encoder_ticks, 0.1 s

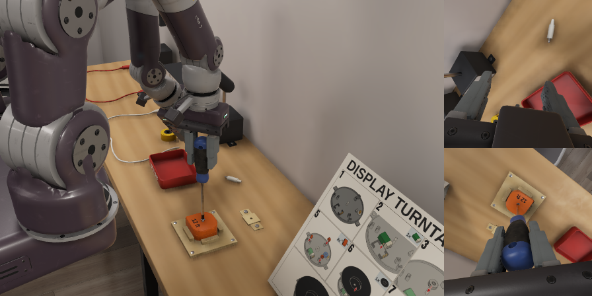R joints -27 6 59 80 -1 36 -5, 379 -31 1058, -1 -1 -100, -54 84 -1, 33. L joints 0 57 -5 127 -2 -34 -68, 508 181 989, 57 -2 -82, -78 -34 -53, 73. Torso joints 863. Base. Camera -80 -723 1589, 51 69 -52, 81 -58 1
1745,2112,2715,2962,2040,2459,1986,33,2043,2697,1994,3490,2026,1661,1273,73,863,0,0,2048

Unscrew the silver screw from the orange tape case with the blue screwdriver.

1746,2111,2716,2972,2045,2442,1642,1,2043,2698,1994,3489,2026,1662,1273,73,863,0,0,2048
